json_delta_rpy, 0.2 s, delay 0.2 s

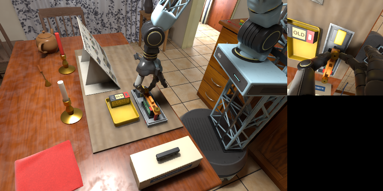R 586 115 105, 0 0 -100, -83 -55 -1, 21, tips 0 -24 175, 30 96 176, 0 21 178, -30 102 174. Camera 681 741 648, -10 -72 -68, -100 7 7

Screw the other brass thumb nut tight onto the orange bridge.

{"arm": {"position": {"x": 0.0, "y": 0.1, "z": 0.0}, "rotation": {"roll": 0.0, "pitch": 0.0, "yaw": -0.5}, "grip": 0.04}}
